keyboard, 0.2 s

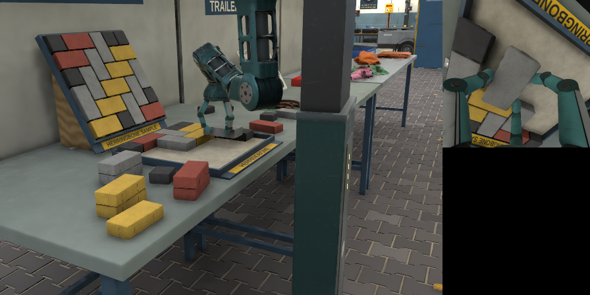R -11 345 1338, 0 100 0, -49 0 -87, 65, tips 0 -51 152, 31 18 151, -31 18 150. Base. Camera 414, -1 29 96, 100 2 0

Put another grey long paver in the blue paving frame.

> f17 q1 x15
